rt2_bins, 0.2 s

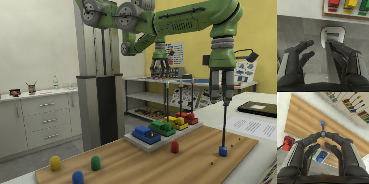R 617 -54 947, 0 0 -100, 43 -91 0, 10, tips 19 -11 147, 18 15 147, -18 14 147, -18 -15 146. L 221 180 993, 0 0 -100, -4 -100 0, 49, tips 18 33 147, 18 -32 147, -18 -32 147, -18 32 147. Base. Camera 775 -579 1057, -69 71 -17, 72 69 -3

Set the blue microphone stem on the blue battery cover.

0 128 128 128 128 128 128 255 128 127 128 128 128 128 128 126 128 128 130 128 128 128 128 128 128 128 155 128 128 128 128 128 128 128 128 128 128 128 128 128 128 128
